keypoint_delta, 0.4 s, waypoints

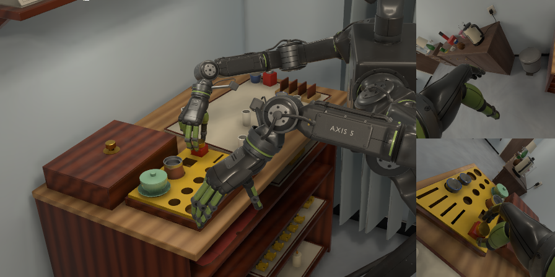R -80 874 1554, -2 100 -4, -42 -4 -90, 47, tips 15 15 125, 24 77 126, 7 77 126, -10 41 61, -22 39 55. L 1 653 893, 0 100 0, 98 0 21, 96, tips 15 12 123, 21 -106 124, 4 -106 125, -13 -107 122, -28 -104 102. Base. Camera 1750, -3 49 87, 100 6 0

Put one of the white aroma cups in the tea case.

R501464503501501503497501495t500501500i500500500m500501500r500500504l501500503 L500500500 B500500500
